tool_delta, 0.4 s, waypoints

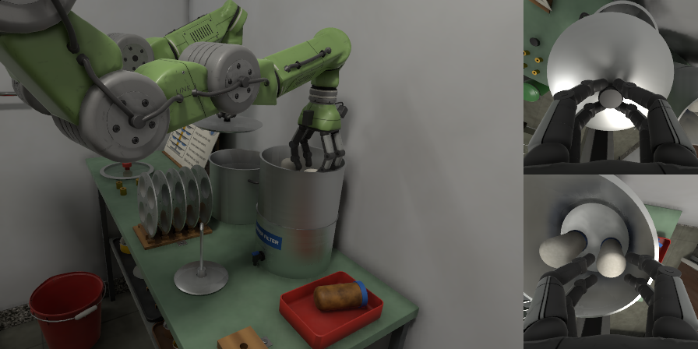R 139 268 766, 0 100 0, 68 0 -73, 43, tips 18 -29 147, 18 29 147, -18 28 146, -18 -29 147. L -87 207 1013, 0 100 0, 89 0 -45, 6, tips 19 10 145, 18 -12 145, -18 -13 145, -18 13 145. Base. Camera 1319, 2 36 93, 100 -6 0

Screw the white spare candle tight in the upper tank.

R500501506500500416501t500500501i500500500m500501500r500500500 L500500499500500500494t496476486i511535478m510538474r511463476 B500500500
